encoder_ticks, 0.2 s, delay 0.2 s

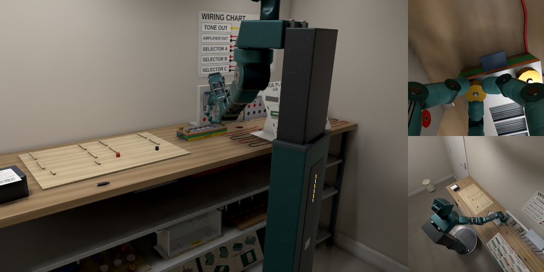R joints 42 51 70 -14 -83 -162, 507 -416 54, 0 0 -100, -45 89 0, 17, tips 0 -17 150, 14 8 150, -15 9 151. Torso joints 595. Base. Camera -476 1026 503, 57 -77 -29, -80 -60 2
2523,2624,2848,1892,1103,210,17,0,-17,150,14,8,150,-15,9,151,595,0,0,2048

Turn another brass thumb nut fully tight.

2494,2665,2760,1723,1047,474,18,0,10,132,-17,-10,124,19,-11,122,595,0,0,2048
